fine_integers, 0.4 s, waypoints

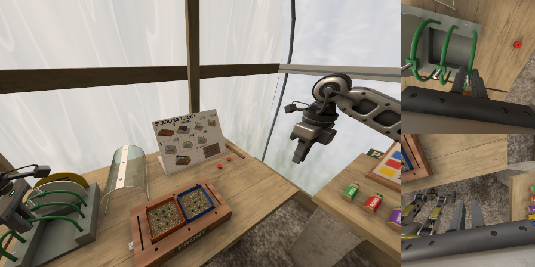R 399 -370 290, 0 0 -100, 35 -94 0, 14. L 398 410 175, 0 -1 -100, -94 -34 1, 15. Base. Head -10 29. Camera 130 -15 558, 86 -15 -49, -17 -99 0
39893,-36957,28977,-30915,-5531,-39,1366,39766,41022,17486,25695,-17935,34,1483,0,0,0,-1669,5094

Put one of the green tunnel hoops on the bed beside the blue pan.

39891,-36960,28983,-30915,-5531,-41,1366,39856,40342,22727,25970,-17606,66,0,2,1,1,-1669,5095
